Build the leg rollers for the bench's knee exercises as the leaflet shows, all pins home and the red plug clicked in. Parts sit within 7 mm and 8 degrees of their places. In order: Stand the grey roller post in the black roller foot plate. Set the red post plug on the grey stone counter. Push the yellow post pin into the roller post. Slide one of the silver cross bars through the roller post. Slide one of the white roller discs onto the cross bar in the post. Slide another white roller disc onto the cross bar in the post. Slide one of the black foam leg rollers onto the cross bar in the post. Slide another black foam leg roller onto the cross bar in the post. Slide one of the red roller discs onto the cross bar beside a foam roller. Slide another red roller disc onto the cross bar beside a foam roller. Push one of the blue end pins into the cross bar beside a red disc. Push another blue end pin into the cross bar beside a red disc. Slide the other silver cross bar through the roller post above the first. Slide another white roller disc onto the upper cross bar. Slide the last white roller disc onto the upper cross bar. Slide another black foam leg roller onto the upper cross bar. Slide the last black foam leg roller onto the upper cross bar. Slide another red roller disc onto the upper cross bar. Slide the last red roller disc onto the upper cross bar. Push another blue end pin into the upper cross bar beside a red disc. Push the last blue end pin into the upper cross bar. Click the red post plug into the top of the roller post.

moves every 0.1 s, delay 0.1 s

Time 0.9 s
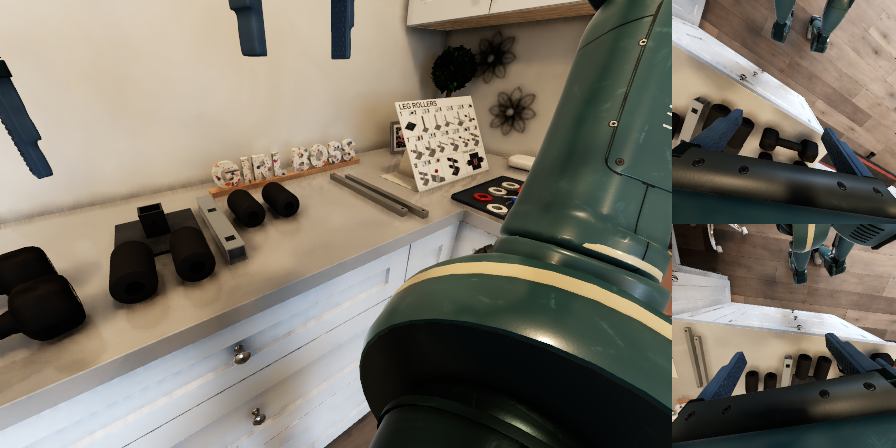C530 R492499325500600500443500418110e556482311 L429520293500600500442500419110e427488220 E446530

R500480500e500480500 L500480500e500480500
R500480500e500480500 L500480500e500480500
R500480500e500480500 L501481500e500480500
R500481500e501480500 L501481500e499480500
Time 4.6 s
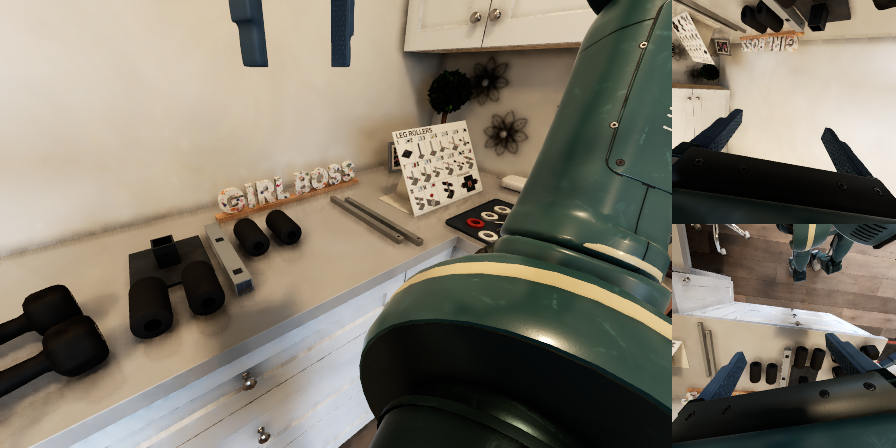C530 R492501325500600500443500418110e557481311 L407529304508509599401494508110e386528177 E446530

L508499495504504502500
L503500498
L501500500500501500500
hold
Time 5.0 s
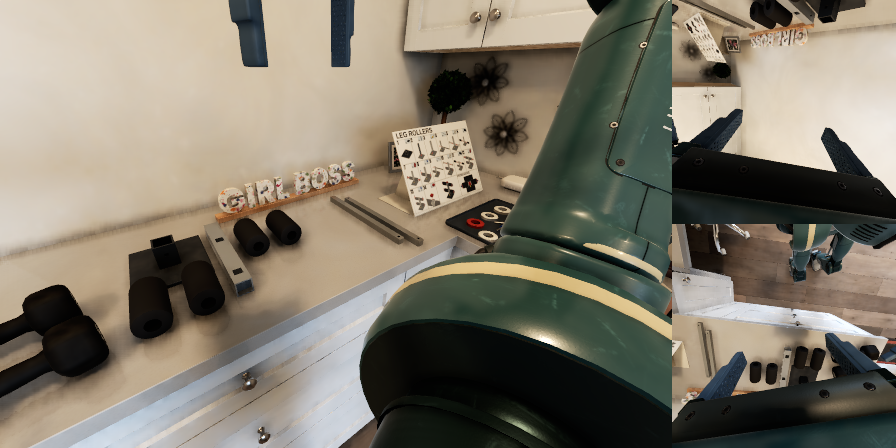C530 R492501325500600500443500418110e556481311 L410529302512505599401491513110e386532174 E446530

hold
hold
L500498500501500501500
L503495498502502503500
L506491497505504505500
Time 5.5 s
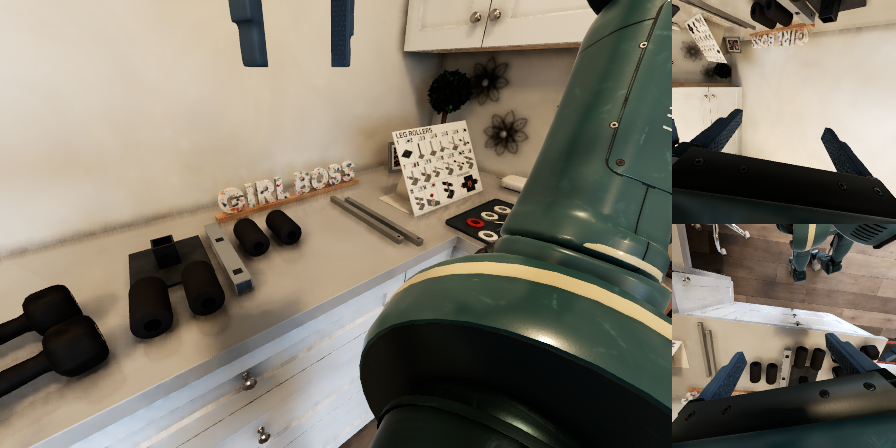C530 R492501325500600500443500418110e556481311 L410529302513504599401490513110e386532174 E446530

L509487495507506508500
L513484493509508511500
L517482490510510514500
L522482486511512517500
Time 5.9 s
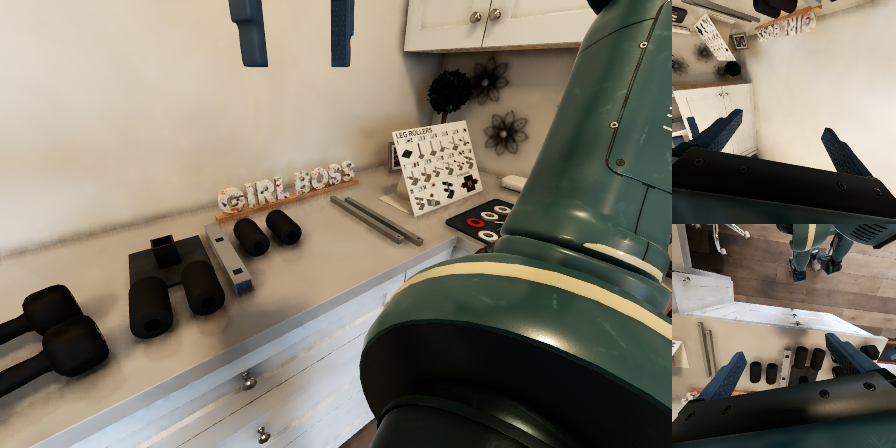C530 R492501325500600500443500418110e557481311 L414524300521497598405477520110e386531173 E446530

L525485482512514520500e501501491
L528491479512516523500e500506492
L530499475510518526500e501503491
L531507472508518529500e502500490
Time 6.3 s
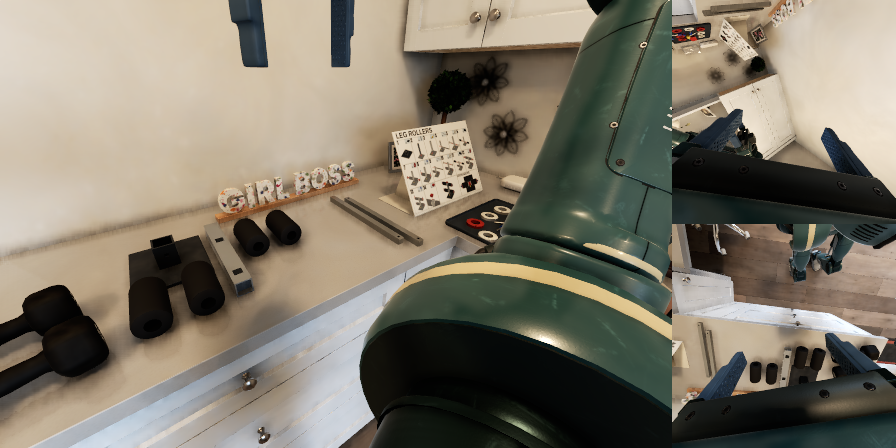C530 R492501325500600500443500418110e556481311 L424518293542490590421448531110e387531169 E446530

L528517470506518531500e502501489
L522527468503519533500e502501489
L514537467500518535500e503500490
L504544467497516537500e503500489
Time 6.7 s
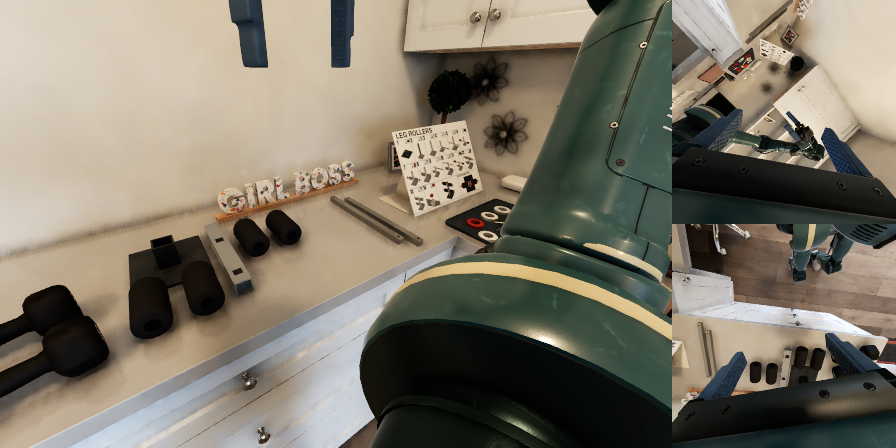C530 R492501325500600500443500418110e556481311 L436525280565507575462417541110e388531165 E446530

L493549467494514538500e503500489
L481550467491511537500e503501489
L470549467488508537500e503501490
L461545468486505536500e503500491
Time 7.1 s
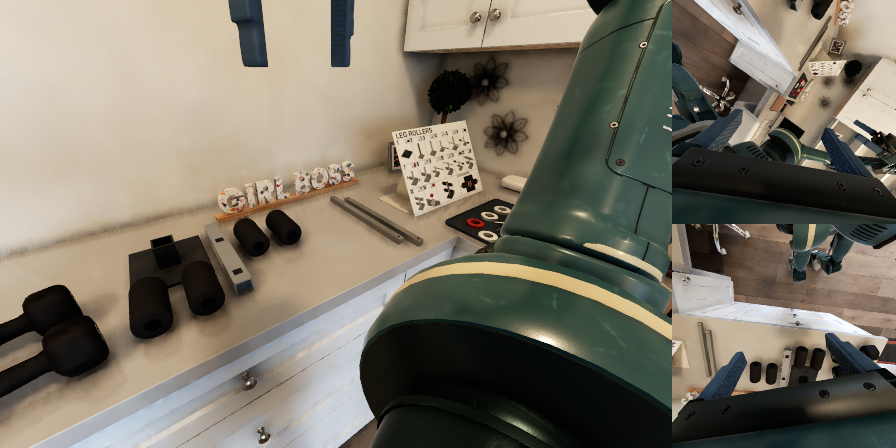C530 R492501325500600500443500418110e556481311 L432547264561555557525418552110e389532158 E446530

L453539469486502534500e503501492
L449531469485499533500e503500491
L447523469485497530500e503500492
L449515469486495527500e503500493
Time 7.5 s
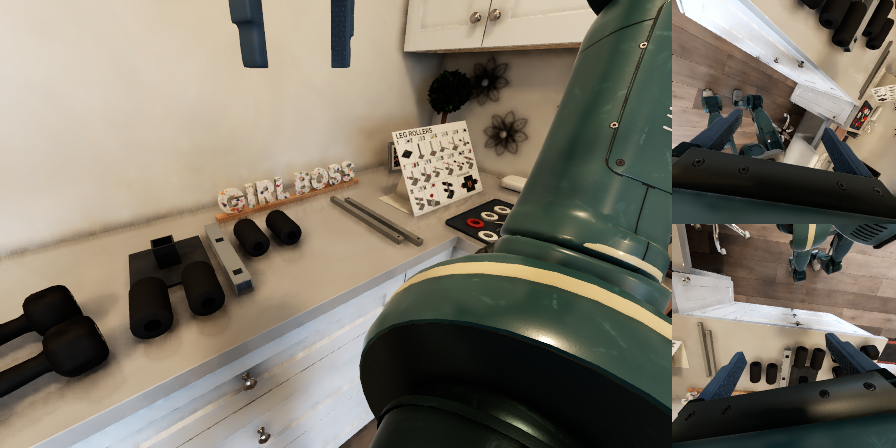C530 R492501325500600500443500418110e557481311 L414561252531585543556447563110e391533155 E446530

L452509470487494524500e503500493
L458503473489493521500e503499494
L465500476490493518500e502499497
L472498480492494514500e501501497
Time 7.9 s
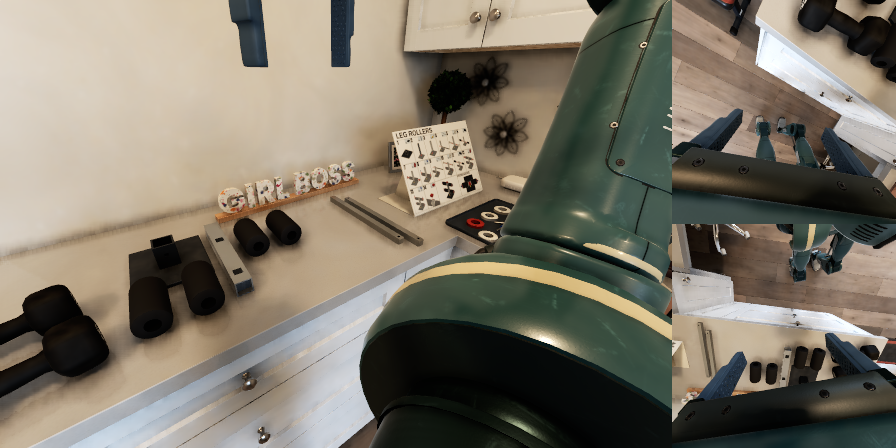C530 R492501325500600500443500418110e556481311 L394566240496596528563481575110e392532152 E446530

L479497485494495510500
L486498489496496507500
L493499494498498504500
L498500498
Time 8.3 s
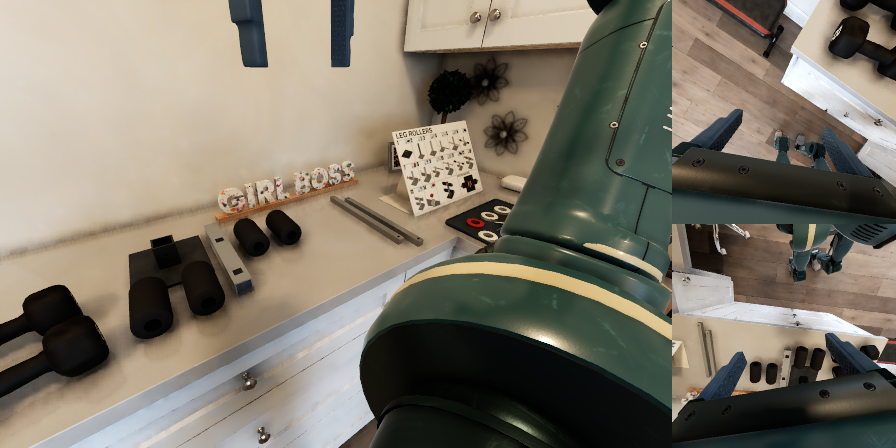C530 R492501325500600500443500418110e557481311 L385565233478596518558499581110e392533151 E446530

hold
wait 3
R500501500499501500500
R500504499496506502500
R501508498490512504500e508505501
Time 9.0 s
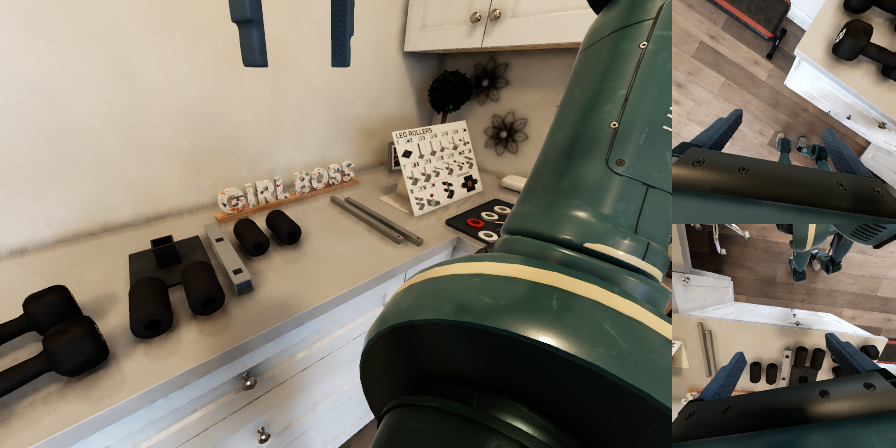C530 R492501325500600499442500418110e557481311 L384565232477596517558500581110e393533151 E446530

R501511496484519506500e513507501
R500513494478526507500e516510503
R498513492472532507500e519513505
R496511492466535505500e520515505
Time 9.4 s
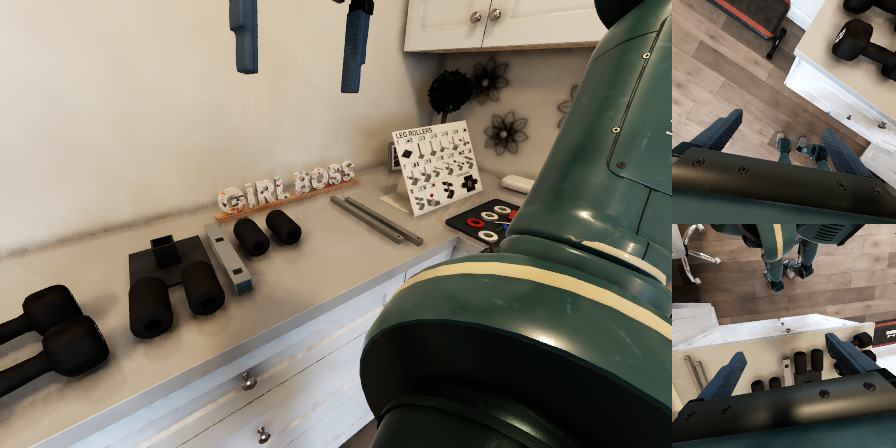C530 R492506323487596474420475445110e564486312 L384565232477596517558500581110e393533151 E446530

R494507493461536503500e520517505
R493502495458536501500e520518506
R493497498457533498500
R493493502457529496500
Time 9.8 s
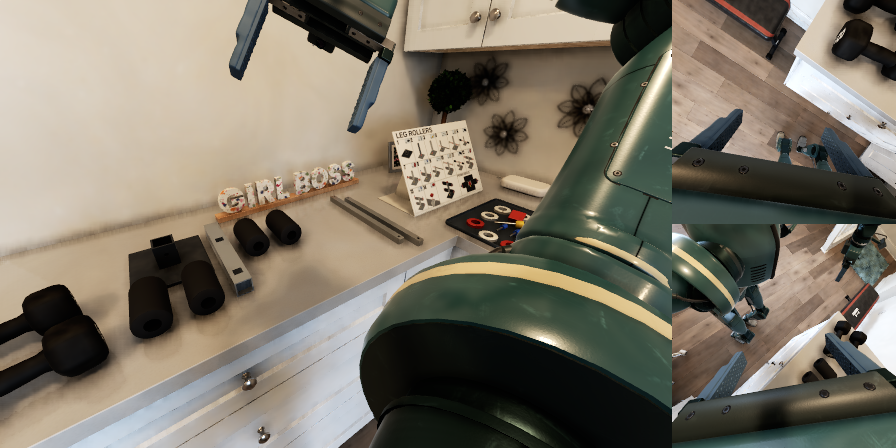C530 R490508320464574442409459503110e570491314 L384565232477596517558500581110e393533151 E446530

R493492506461524496500
R495493507468518496500
R497494507476512496500
R498496504486507497500
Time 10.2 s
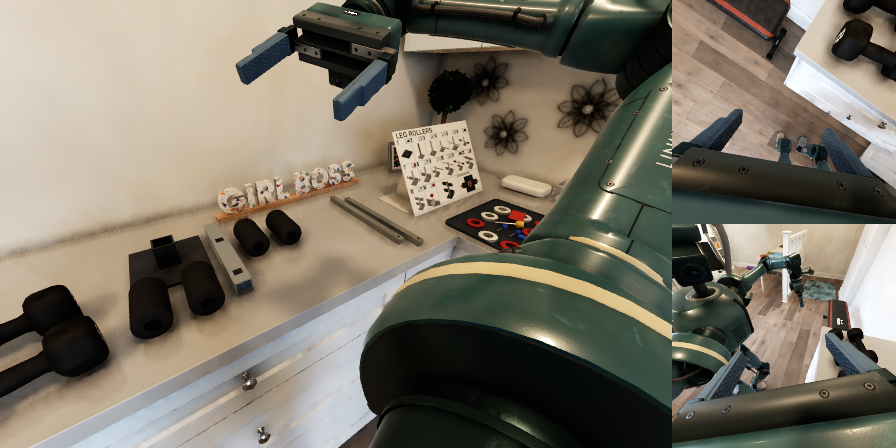C530 R487505322443538427418482554110e576498316 L384565232477596517558500581110e393533150 E446530

R499498502494503499500
hold
hold
R500501500
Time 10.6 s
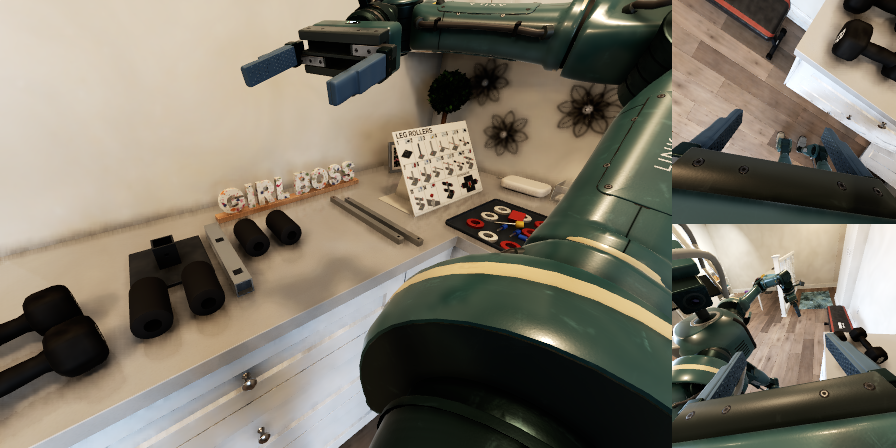C530 R486504323440530426421492561110e577499316 L384565232477596517558500581110e393533151 E446530

R501503501500500499500
R504507502498501496500e504507503
R508512504497502493500e507513505
R511518506495503491500e509516505
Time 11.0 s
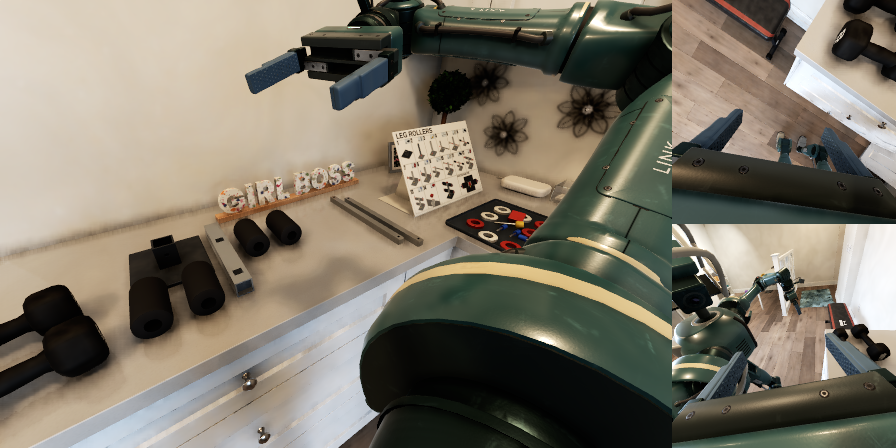C530 R488506324440531426422496562110e578501317 L384565232477596517558500581110e393533151 E446530

R512523507494504488500e510519506
R512528507493505485500e510524509
R512533507492505482500e510529511
R511539507492505480500e508532513
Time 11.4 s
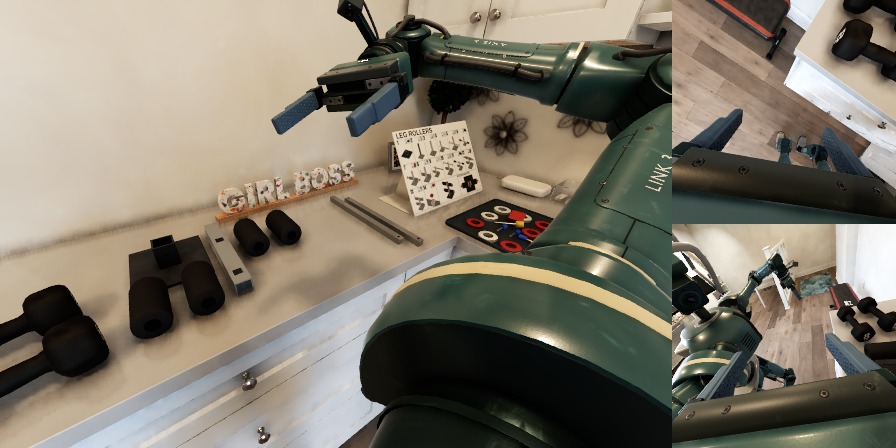C530 R493516326441535427427516566110e582509320 L384565232477596517558500581110e393533151 E446530

R508542506492506478500e505534515
R503545504492506475500e501537518
R499546502494506474500e495535520
R494548500496506472500e491535521
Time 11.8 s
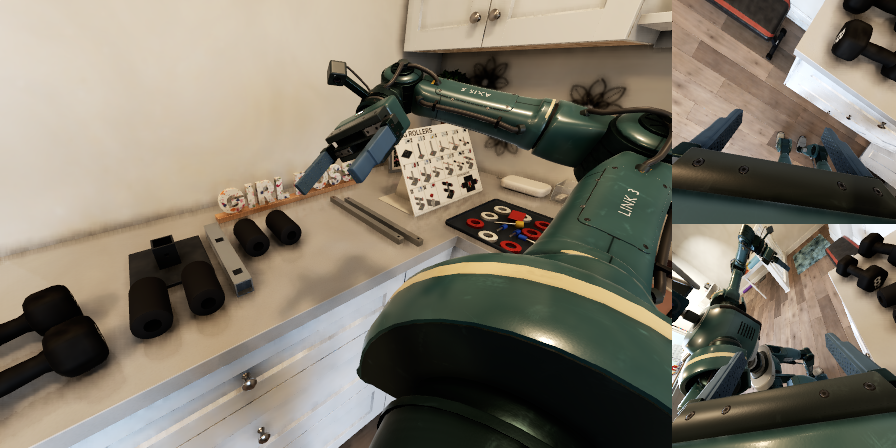C530 R495537329450547427446549568110e584527328 L384565232477596517558500581110e393533151 E446530

R490547499498507472500e485534523
R485544499501508472500e480531524
R481540499505510472500e475526525
R477537499508511473500
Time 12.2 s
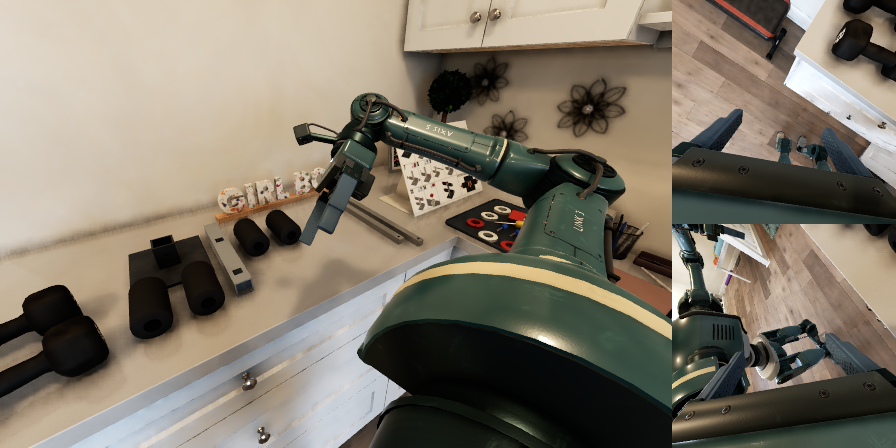C530 R490554328463563431473564572110e578537335 L384565232477596517558500581110e392533151 E446530

R475532500512513475500
R473526501515514478500e465509520 Le501500500
R472519503517516482500e465501519
R469514505520518484500e462495517 Le500500500
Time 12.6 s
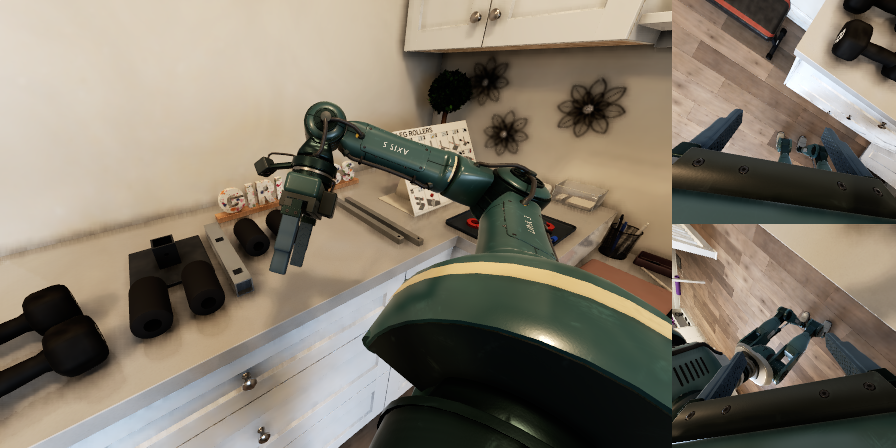C530 R480566328476583449507554584110e565545345 L384565232477596517558500581110e393533151 E446530

R470509506521518489500e463492513
R473503507521517493500e468489510
R475498507520517497500e470485507
R476495507518516499500e473484505
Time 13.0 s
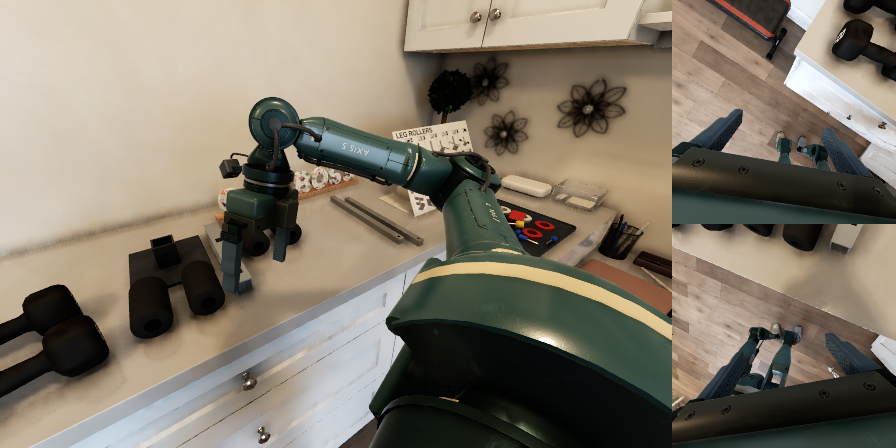C530 R468569331482597483537523590110e550542351 L384565232477596517558500581110e392533151 E446530

R479493506516514501500e476485503
R483491505514511503500e482488502
R486491504511509504500e487490501
R490494503508507503500e490491500
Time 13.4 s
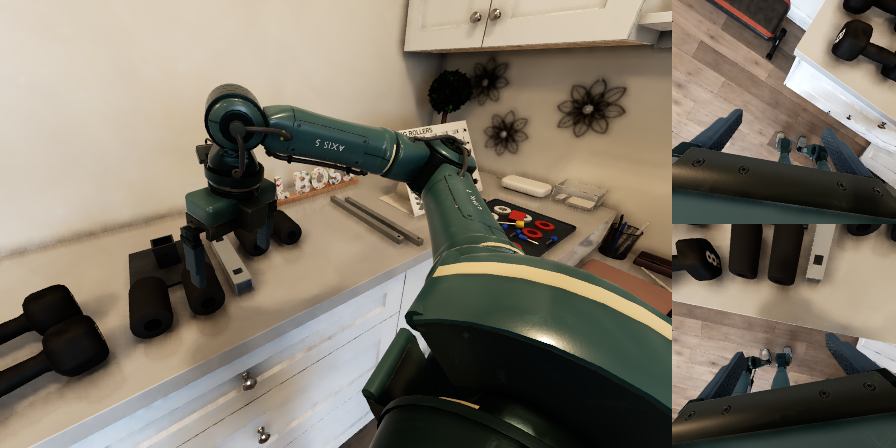C530 R459566333478597509553504585110e540536353 L384565232477596517558500581110e393533151 E446530

R493496502506505502500
R497497501
R499499501
hold
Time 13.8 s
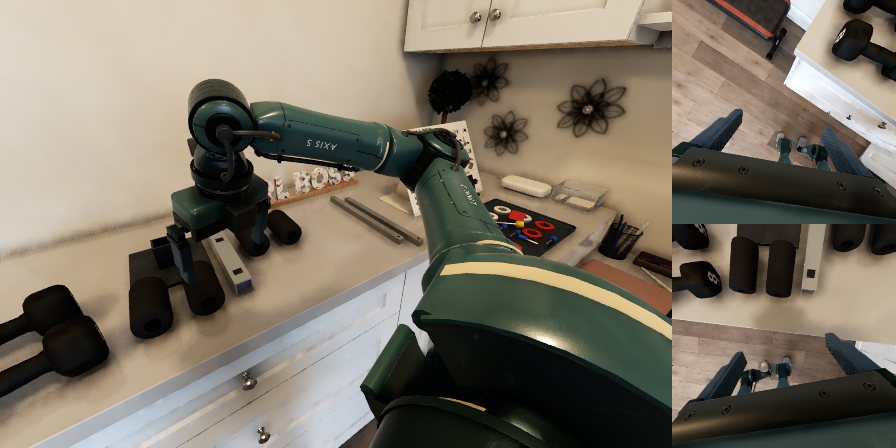C530 R457564334477596517558500581110e536533353 L384565232477596517558500581110e392533151 E446530

hold
hold
R503504504502489496460
R506509510503478492460
R508513515504470490460
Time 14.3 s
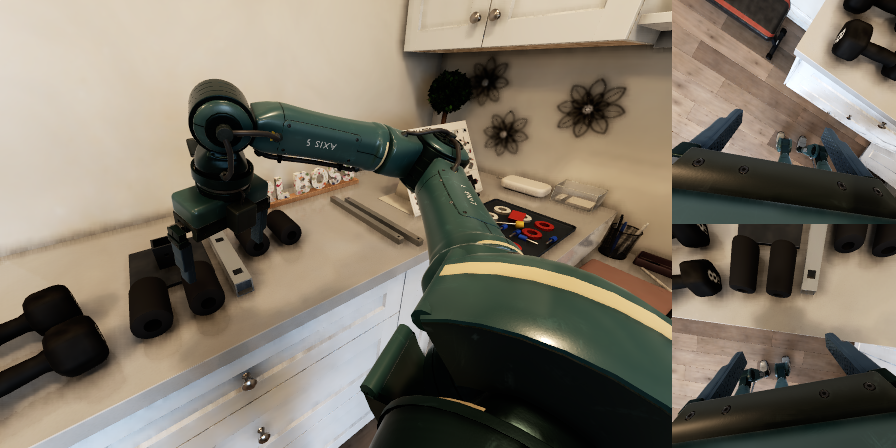C530 R457565335478596517553498585109e536533353 L384565232477596517558500581110e393533151 E446530

R509515518505464488460
R510515519506461487460
R510515520507460487464
R510516521507460486500e504502500
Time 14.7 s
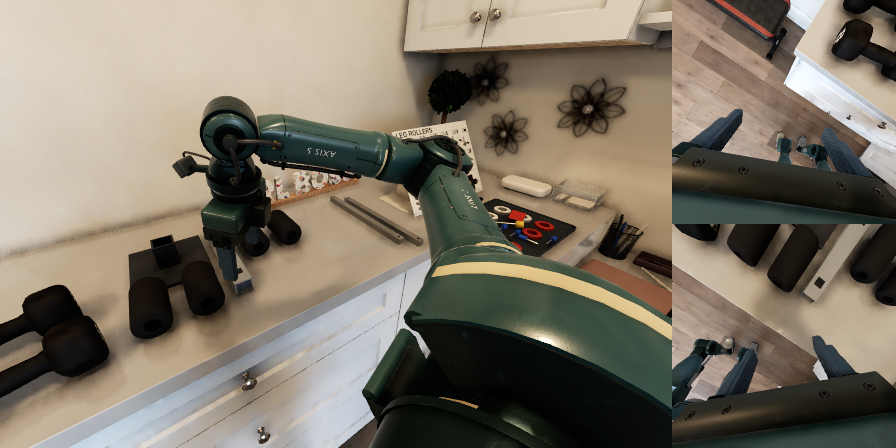C530 R461571342486598515506486599072e538536353 L384565232477596517558500581110e392533151 E446530

R509516520506460486500
R509515521506460486500
R510515521506460487500
R510515521506460486500
